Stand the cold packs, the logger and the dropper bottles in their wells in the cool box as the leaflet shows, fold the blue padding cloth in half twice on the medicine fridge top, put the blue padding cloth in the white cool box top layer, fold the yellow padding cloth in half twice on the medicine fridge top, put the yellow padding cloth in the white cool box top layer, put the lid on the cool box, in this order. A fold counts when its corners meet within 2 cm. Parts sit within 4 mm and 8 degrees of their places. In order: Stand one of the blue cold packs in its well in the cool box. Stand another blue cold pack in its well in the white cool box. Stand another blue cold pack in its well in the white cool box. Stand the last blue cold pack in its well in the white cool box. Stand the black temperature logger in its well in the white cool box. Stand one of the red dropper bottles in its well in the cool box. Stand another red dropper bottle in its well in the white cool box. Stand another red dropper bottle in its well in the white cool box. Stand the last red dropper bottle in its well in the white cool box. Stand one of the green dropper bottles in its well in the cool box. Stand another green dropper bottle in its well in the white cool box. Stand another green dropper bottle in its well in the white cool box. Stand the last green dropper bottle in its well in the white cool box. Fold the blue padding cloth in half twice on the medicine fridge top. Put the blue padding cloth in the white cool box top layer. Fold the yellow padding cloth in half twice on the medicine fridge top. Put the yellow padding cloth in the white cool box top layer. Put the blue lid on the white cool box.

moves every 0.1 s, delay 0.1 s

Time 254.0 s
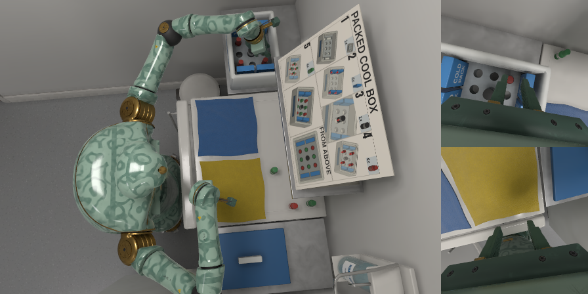C578 R485785260499600500506500400050e487737188 L544781404548587504509500400028e450759409

L473495462501503500500
L473498460500503499503
L475499459500504499500
L477501458499504500505
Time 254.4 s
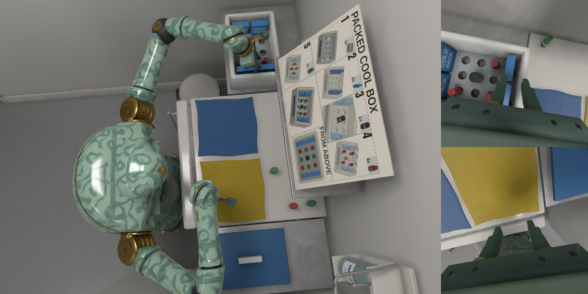C578 R485785260499600500506500400050e487737188 L533778388550587503504501400031e445758411

L482503456499505500500e499495499
L488506453500506500504
L494508452500507500500
L498510452499507500503
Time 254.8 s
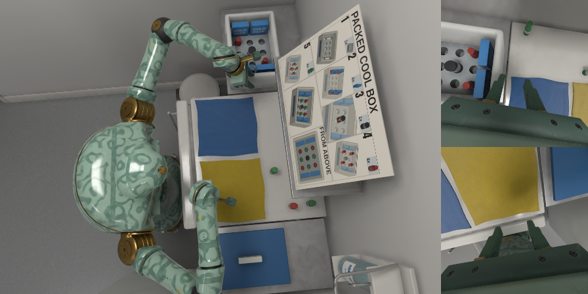C578 R485785260499600500506500400050e487737188 L528779372551586500498501400038e445757411

L500510452499508499500
L500509452499508499503
L500509452499507499500
L501509452499507499500
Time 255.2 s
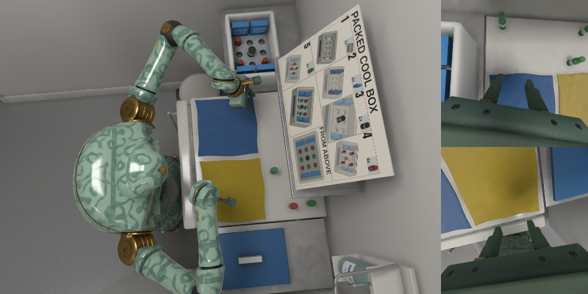C578 R485785260499600500506500400050e487737188 L528784349551586493486500401044e454755407

L503509453499508499500
L506509453499508499500e526494479
L509509453500508498500
L511507454500508498500
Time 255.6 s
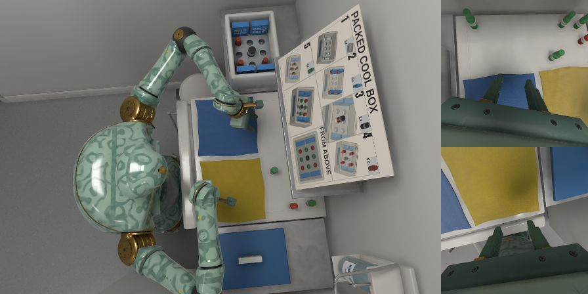C578 R485785260499600500506500400050e487737188 L530788329551585487476500403044e465753399

L512507454499508499500
L513507454499508499500
L513507454499508499500
L513507454499508499500
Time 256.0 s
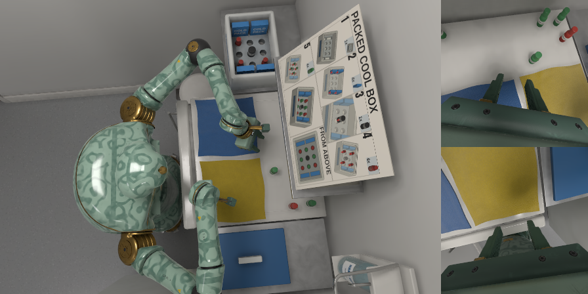C578 R485785260499600500506500400050e487738188 L536791310550584481465500406044e477752387

L513508454499508499500
L514507455499508498500
L516507456499507498500
L519507457499506499500
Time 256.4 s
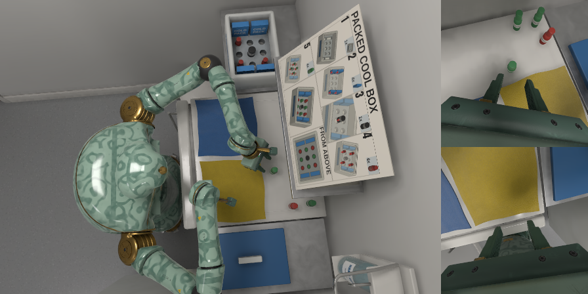C578 R485785260499600500506500400050e487738188 L542794291549584475454500411044e487754373

L522509459
L525508461
L527508463
L528508464
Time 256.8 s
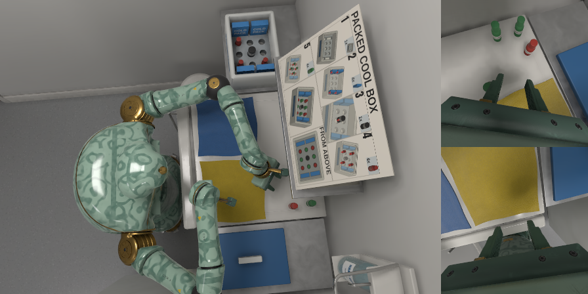C578 R485785260499600500506500400050e487738188 L552798274547584473451500413044e494757356

L526508467
L523506472
L517504480
L511502487
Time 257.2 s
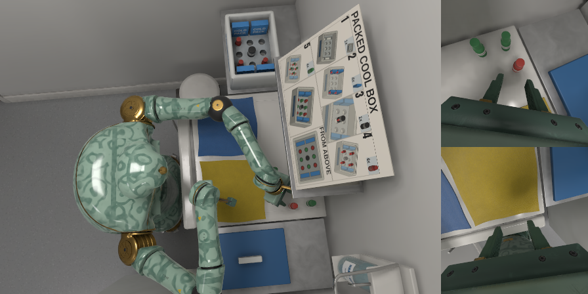C578 R485785260499600500506500400050e487738188 L563802261547584473451500413044e497760337

L506500494499500498500
hold
hold
hold
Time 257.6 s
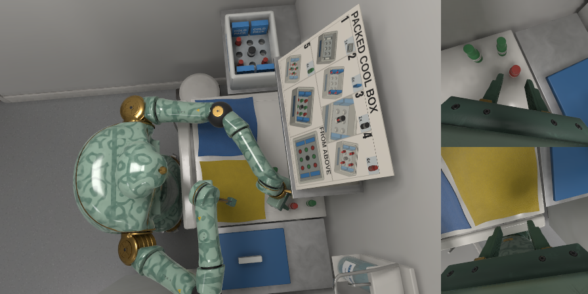C578 R485785260499600500506500400050e487738188 L565802259548583472451500413044e497762332

L502502499
L504504498
L506506496
L508507495
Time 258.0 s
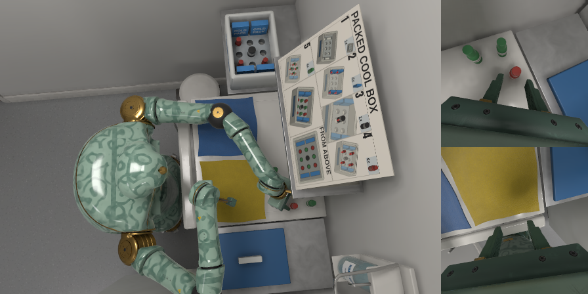C578 R485785260499600500506500400050e487738188 L566803258548583472451500413044e497763332

L509507494
L509507494
L508506495
L507505495
